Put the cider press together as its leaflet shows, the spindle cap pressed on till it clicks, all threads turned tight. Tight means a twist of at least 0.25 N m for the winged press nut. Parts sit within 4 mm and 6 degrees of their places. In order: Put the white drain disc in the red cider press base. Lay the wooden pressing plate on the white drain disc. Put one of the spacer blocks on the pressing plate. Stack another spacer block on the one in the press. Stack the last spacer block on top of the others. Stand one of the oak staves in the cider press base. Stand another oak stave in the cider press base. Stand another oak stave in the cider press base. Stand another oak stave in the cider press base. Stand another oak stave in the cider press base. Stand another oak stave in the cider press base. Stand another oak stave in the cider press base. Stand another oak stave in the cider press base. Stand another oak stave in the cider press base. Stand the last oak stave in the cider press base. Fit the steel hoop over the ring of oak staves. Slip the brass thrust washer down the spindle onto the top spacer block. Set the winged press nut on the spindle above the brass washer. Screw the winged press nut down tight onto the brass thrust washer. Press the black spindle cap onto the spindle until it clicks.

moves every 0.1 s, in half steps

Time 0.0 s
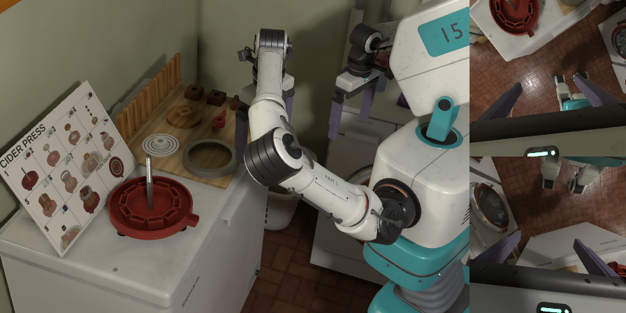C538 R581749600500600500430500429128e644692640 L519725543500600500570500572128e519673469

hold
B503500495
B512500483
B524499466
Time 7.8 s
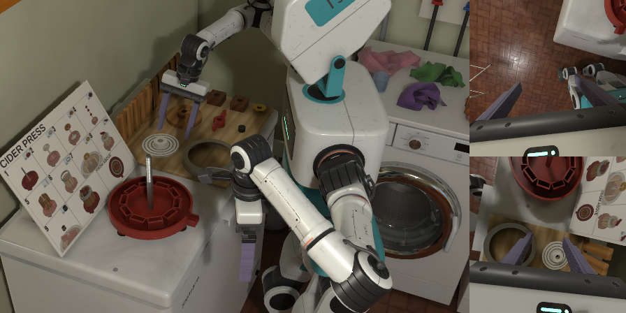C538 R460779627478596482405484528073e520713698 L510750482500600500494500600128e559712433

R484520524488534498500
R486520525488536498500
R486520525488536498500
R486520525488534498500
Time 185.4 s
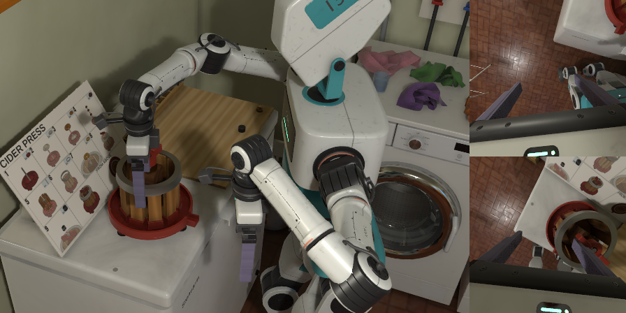C538 R447760544501600500494500600121e486702607 L510750482500600500494500600128e559712434

R455500566499482502500
R488500586499482502500
R525500585499484502500
R560500571500484500500
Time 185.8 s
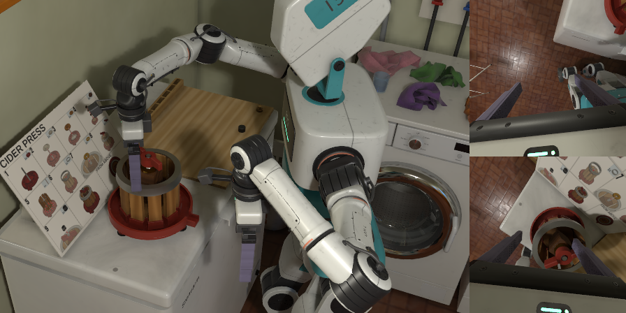C538 R444761560500600500482500598121e483701624 L510750482500600500494500600128e559713434

R584500539500484500500
R595500505503484499500e508480540
R587502470503484499500
R564502439501484498500
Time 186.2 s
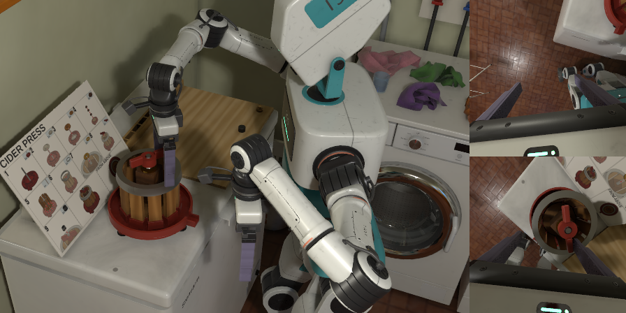C538 R462761562499600500469500595122e484697634 L510750482500600500494500600128e559712434

R532502424501482498500
R494502421501482498500
R461502435499484497500
R435500464498484499500
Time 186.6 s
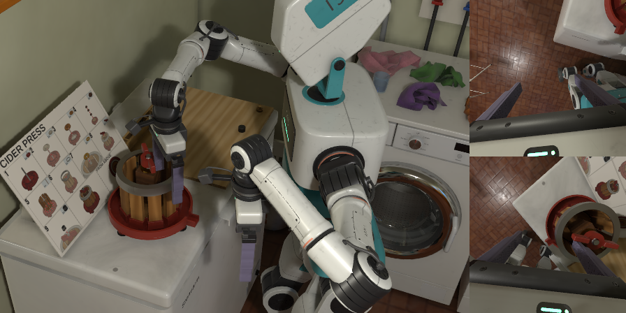C538 R462761547500600501457499590122e484699618 L510750482500600500494500600128e559712434

R424502503497484501500
R431502540499482502500
R453502570499482502500
R485502589500484500500
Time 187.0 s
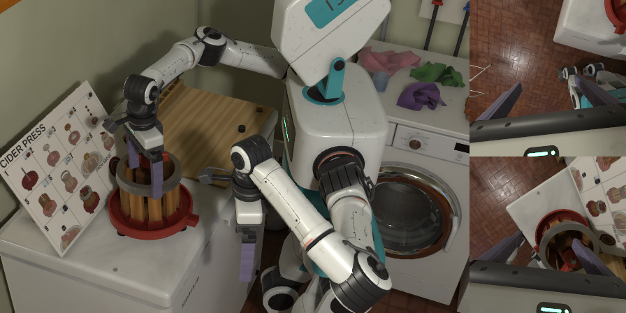C538 R449761553500600500446500584121e483701620 L510750482500600500494500600128e559712434

R522500588500484500500
R557500574500482500500
R581500545500484500500
R593500510503484499500
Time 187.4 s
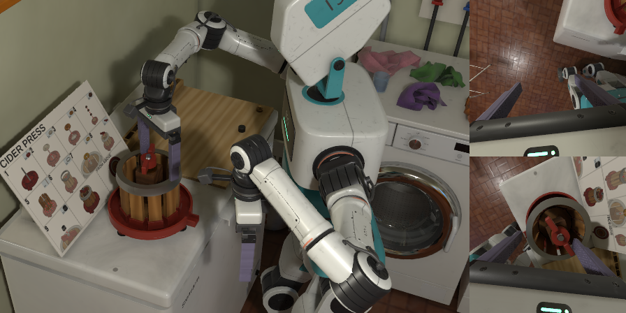C538 R459762568499600499435500576121e483700640 L510750482500600500494500600128e559712434

R585500475503484499500
R563502443501484498500
R531502426499482497500
R494502422501482498500
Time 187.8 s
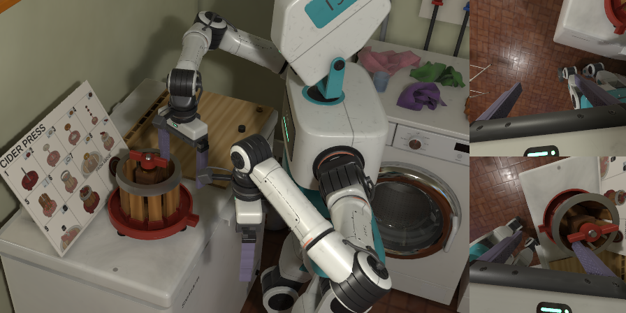C538 R472762559500600500426500567122e483699633 L510750482500600500494500600128e559712434

R457502438500484500500
R431502467500484500500
R422502506500482500500
R428502543497482501500
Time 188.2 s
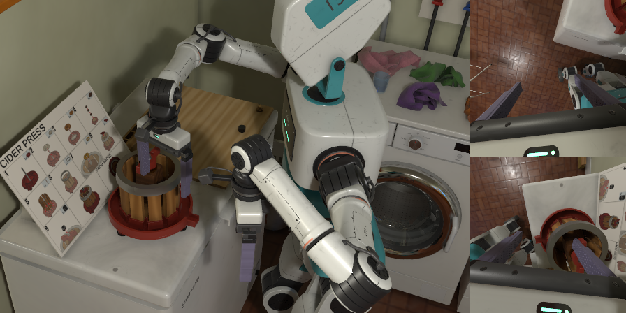C538 R460762551501600501418500557121e483702622 L510750482500600500494500600128e559712434

R449500570497484501500
R480500591499484502500e500496584
R518502591502484501500
R553500579502484501500
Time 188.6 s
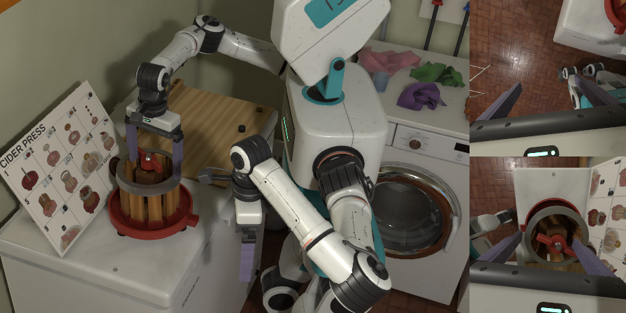C538 R455763569500600500412500547121e483702638 L510750482500600500494500600128e559712433

R578500548500484500500
R589500513501484498500
R582502478501484498500
R562502447501482498500
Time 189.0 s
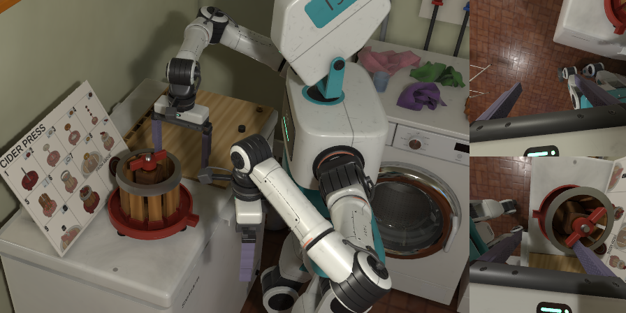C538 R472763573499600500406499535122e484701647 L510750482500600500494500600128e559712434

R528502429501482498500
R490500425501484498500
R457502440501484498500
R429502468498482499500
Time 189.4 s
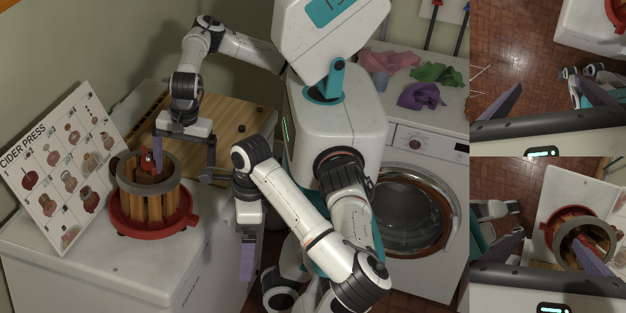C538 R472763558500600501403500523121e482701632 L510750482500600500494500600128e559712434

R421502499497484501500
R430502524499486502500
R451502539499488502500
R471500542499492502500
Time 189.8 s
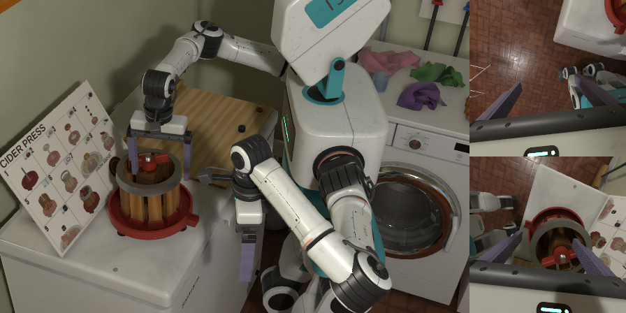C538 R457763562500600500401500512121e482704632 L510750482500600500494500600128e559712434

R472500532500494500500
R457500517
R457500517
R481500527
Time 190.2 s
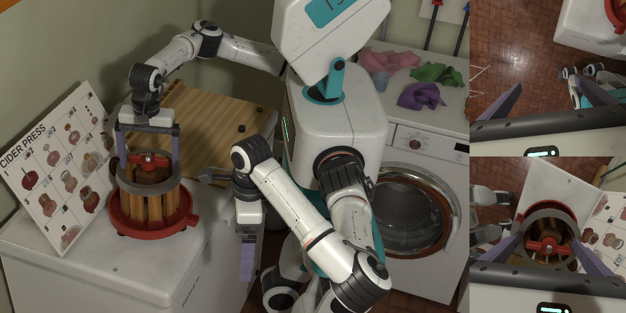C538 R450763567501600500400501509121e481705635 L510750482500600500494500600128e559712434

R499500530
hold
hold
hold
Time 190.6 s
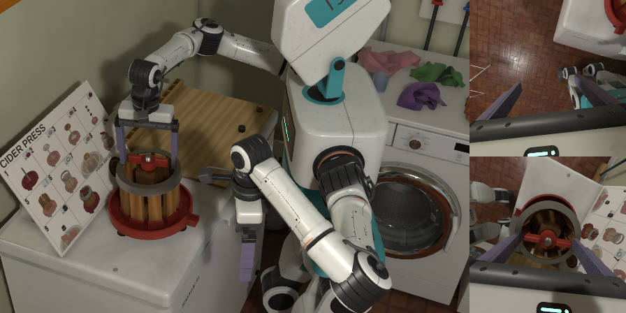C538 R449763571500600500400500509121e482705638 L510750482500600500494500600128e559712434

hold
R500500500500500500460
R500500500500500500460
R500500500500500500460
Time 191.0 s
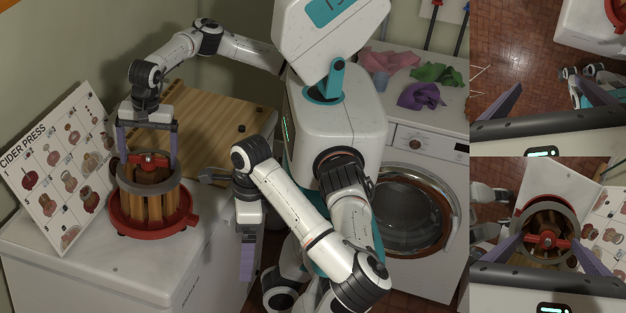C538 R449763571500600500400500509107e482705638 L510750482500600500494500600128e559712434

R500500500500500500460
R500500500500500500490
R500500500500500500490
R500500500500506500490
R500500500500528500500
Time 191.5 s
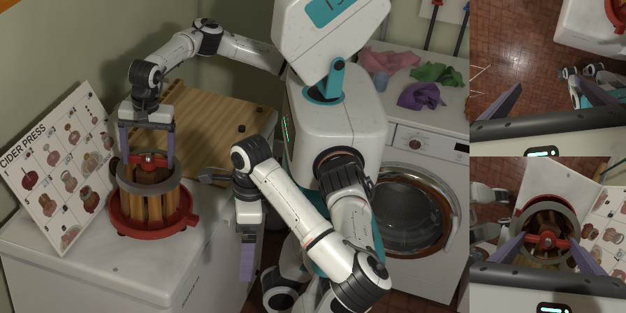C538 R449763571500600500401500511103e482705638 L510750482500600500494500600128e559712434

R500500500500552500500e506484502
R502500501500574500500
R502500501500588500500
R500500500500594500500
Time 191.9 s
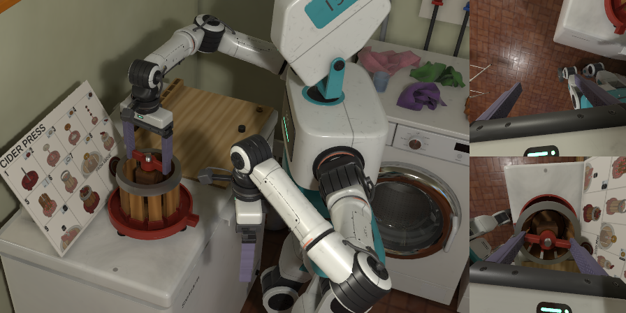C538 R449763571500600500419500559103e483702638 L510750482500600500494500600128e559712434

R500500500502594501500
R500500500502584501500
R500500500502570501500
R500500500502562501500
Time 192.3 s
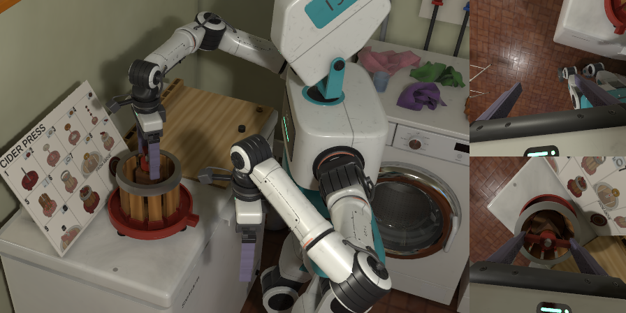C538 R450764571500600500469500595103e483701638 L510750482500600500494500600128e559712434

R500500500502558501500
R500500500500552500500
R500500500500548500500
R500500500500542500500
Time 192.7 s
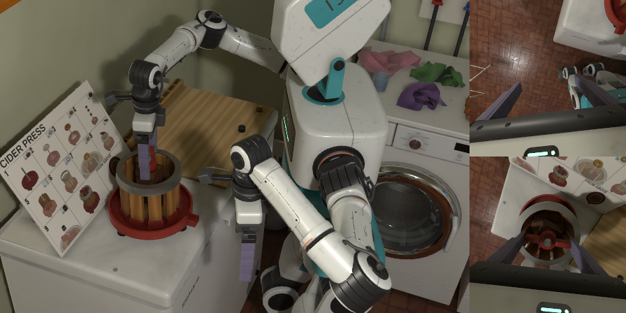C538 R450764571500600500509500600103e484699638 L510750482500600500494500600128e559712434

R500500500500536500500
R500500500500532500500
R500500500500530500500
R500500500500528500500
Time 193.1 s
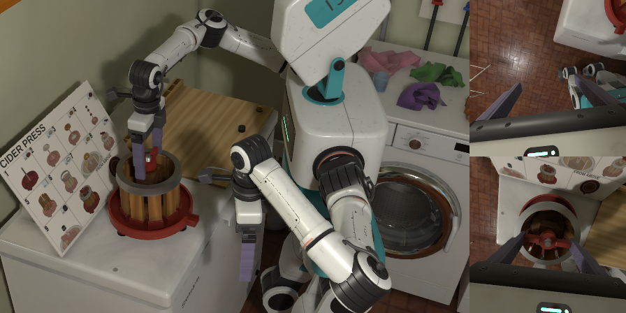C538 R450764571500600500529500596104e484699638 L510750482500600500494500600128e559712434

R498500499500526500500
R500500500500520500500
hold
hold
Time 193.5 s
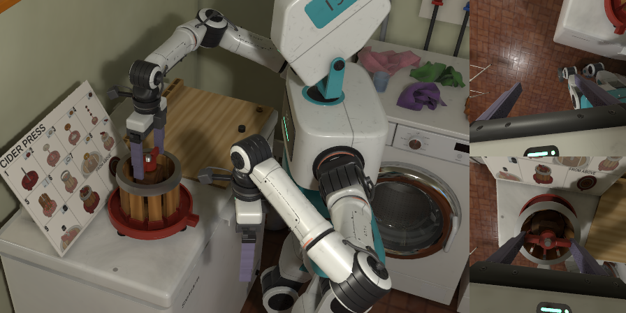C538 R450764571500600500535500594103e484698638 L510750482500600500494500600128e559712434

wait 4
R498500499500512500516
hold
hold
hold
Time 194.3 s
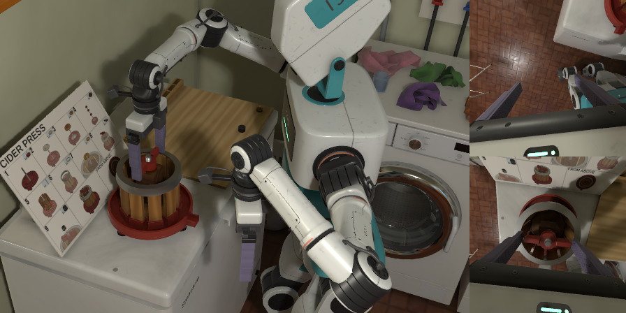C538 R450764571500600500538500593119e484698638 L510750482500600500494500600128e559712434

R500500500
hold
R502486501500498500500
R502466501500492500500
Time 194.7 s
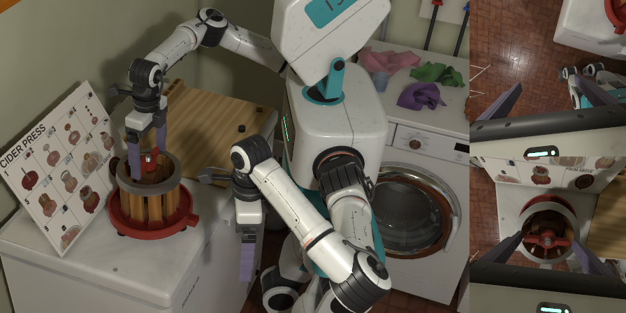C538 R450761571500600500538500592119e484698637 L510750482500600500494500600128e559712434

R503448503500492500500
R507440509501494498500
R516448530500492500500
R535472559500486500500
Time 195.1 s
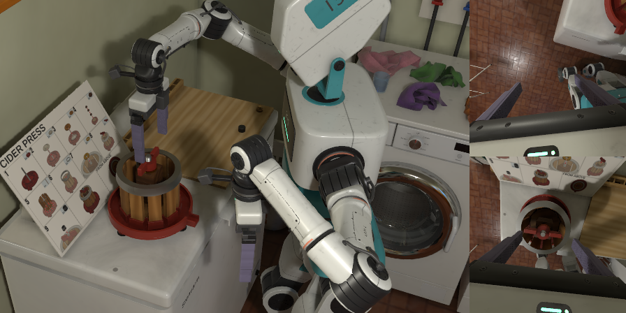C538 R452750575500600500532500595119e486693640 L510750482500600500494500600128e559712434

R549490584500482500500
R554498592501480498500
R555504595501478498500
R555512595501478498500
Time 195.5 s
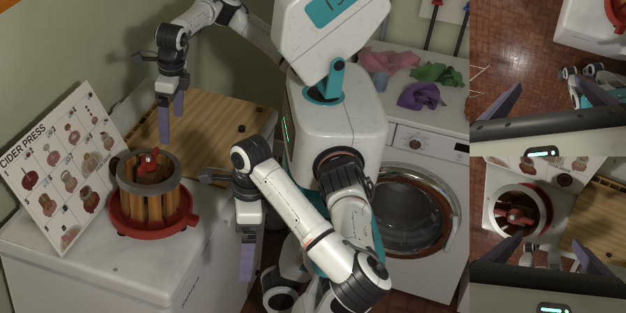C538 R464750595499600500517501599119e492693661 L510750482500600500494500600128e559713434

R553524596501478498500e547520595
R550540592501478498500
R547550589503480499500
R545554588503480499500
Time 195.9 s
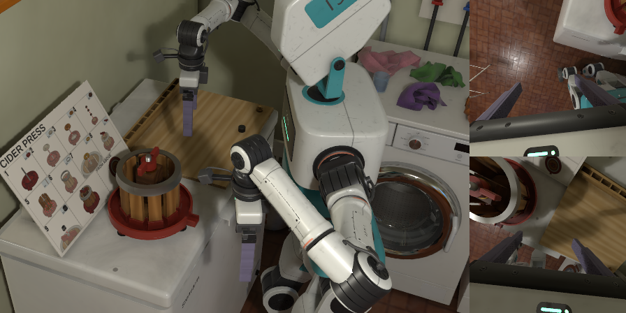C538 R475759615499600500501500600119e503700681 L510750482500600500494500600128e559712433

R543554588501478498500
R543554588501478498500
R543554588501480498500
R544554586501480498500
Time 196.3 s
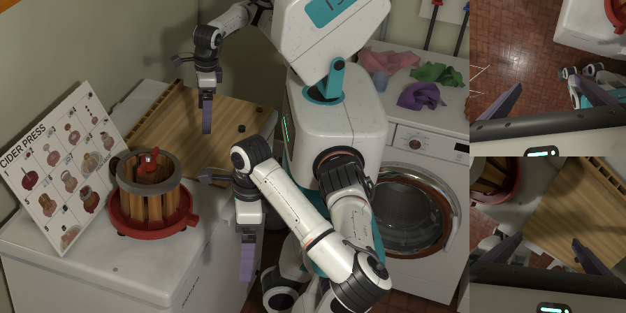C538 R484771634500600499485501599119e519711697 L510750482500600500494500600128e559712433

R544554586503478499500
R546554587503478499500
R549552584501480498500
R552552582500480500500
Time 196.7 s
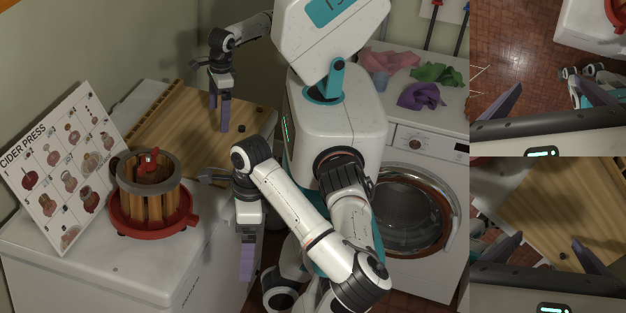C538 R494783653500600499469501595119e542722707 L510750482500600500494500600128e559712433

R556552578502480501500
R562552572502484501500e619540497
R560552566503488499500e616542489
R553550563501492498500
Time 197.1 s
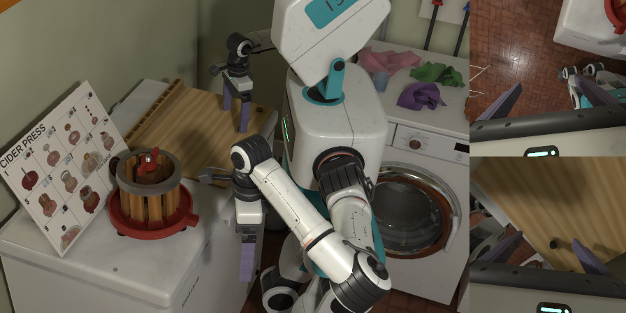C538 R507794668500600500459500591119e569732707 L510750482500600500494500600128e559713434

R541544555
R529534541
R516518525502500501500
R506508511
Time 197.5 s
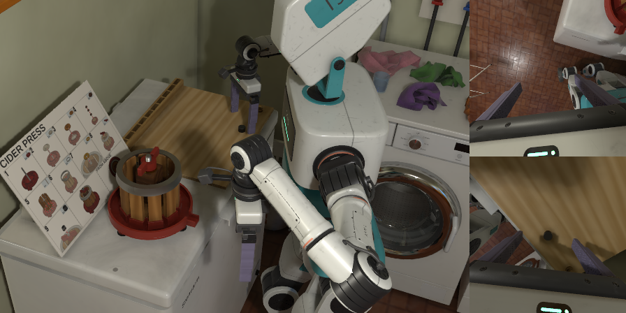C538 R512800676500600500458500591119e582734703 L510750482500600500494500600128e559712433

hold
hold
hold
R498516499500500500460
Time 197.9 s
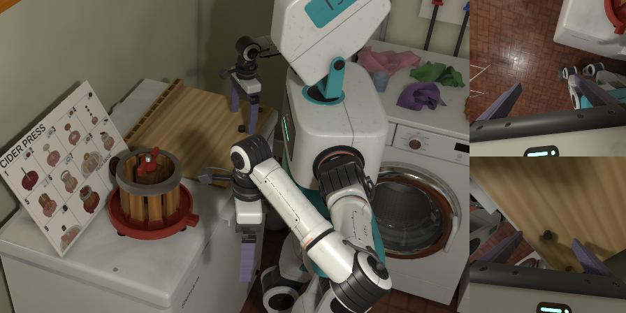C538 R512801676500600500458500591119e583734703 L510750482500600500494500600128e559712434

R498532499500500500460
R500534500500500500460
R500528500
R500516500
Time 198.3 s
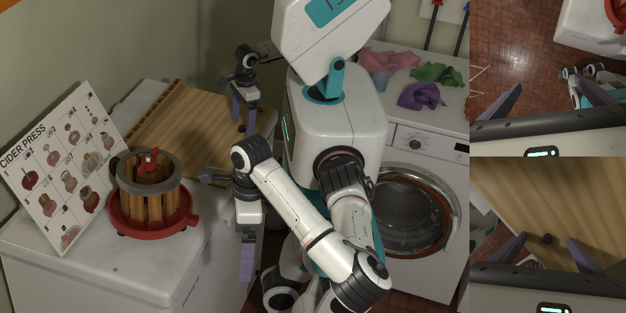C538 R512808676500600500458500591089e582733703 L510750482500600500494500600128e559712434

R500506500500500500460
R500500500500500500466
hold
hold
hold
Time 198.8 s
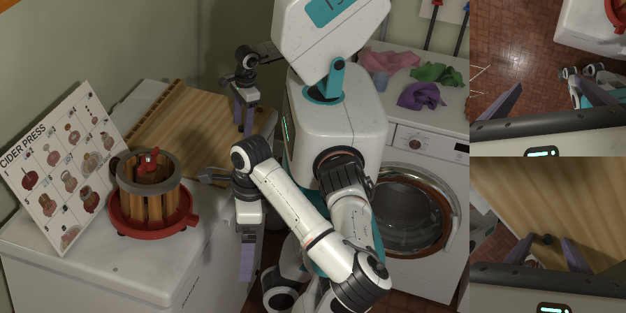C538 R512808676500600500458500591058e582732703 L510750482500600500494500600128e559712434

hold
hold
R500500500500500500460
R500500500500500500460
